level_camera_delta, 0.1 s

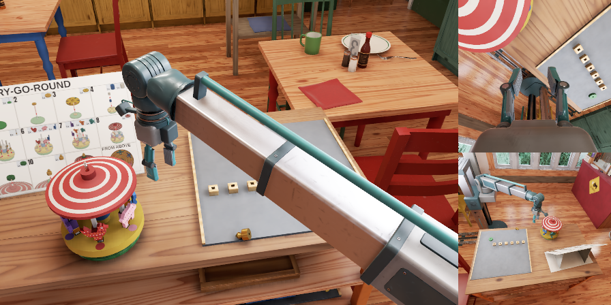R -157 583 670, 0 100 0, 54 0 84, 47. Base. Camera 1649, -1 63 78, 100 1 0

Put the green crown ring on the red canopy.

R567519518500500500500 B500500500
